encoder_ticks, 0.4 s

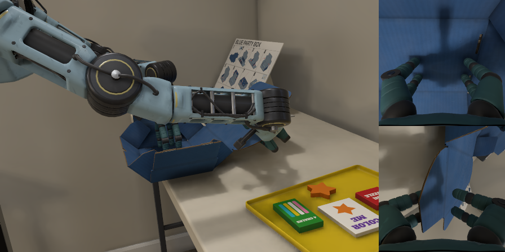R joints 48 17 -25 35 93 -70 -132, 637 -140 93, 27 84 -48, -50 55 67, 32, tips 19 -24 109, 19 24 109, -19 24 109, -19 -24 109. L joints 48 19 -73 87 50 -88 -29, 436 43 16, 0 0 -100, 1 100 0, 80, tips 18 48 130, 19 -48 131, -19 -48 131, -19 48 131. Torso joints 711. Base. Camera 251 -933 389, 24 92 -30, 96 -28 -9
2592,2242,1768,2445,3106,1252,549,32,19,-24,109,19,24,109,-19,24,109,-19,-24,109,2589,2268,1218,3035,2621,1048,1720,80,18,48,130,19,-48,131,-19,-48,131,-19,48,131,711,0,0,2048

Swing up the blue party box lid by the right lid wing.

2677,2242,1743,2362,3099,1059,271,18,19,-17,109,19,17,109,-19,17,109,-19,-23,109,2585,2265,1212,3024,2616,1057,1718,82,18,48,131,19,-50,132,-19,-48,131,-19,48,131,710,0,0,2048
